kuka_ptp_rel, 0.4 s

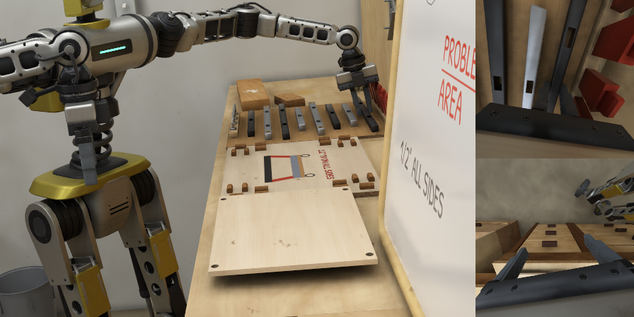R joints 97 73 -86 121 97 -98 -2, 359 -301 157, 0 0 -100, -77 64 1, 110. L joints 51 89 -66 64 94 -66 -78, 346 680 29, 14 10 -98, 78 59 17, 20. Torso joints 475. Base. Camera 1305 -1032 492, -62 73 -28, 78 62 -10

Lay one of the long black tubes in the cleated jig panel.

R: PTP_REL {A1 -0.02, A2 0.15, A3 0.00, A4 0.03, A5 -0.01, A6 0.04, A7 -0.13}
L: PTP_REL {A1 0.45, A2 0.76, A3 0.56, A4 1.21, A5 -0.43, A6 -0.98, A7 0.64}
L: GRIP(0.2)
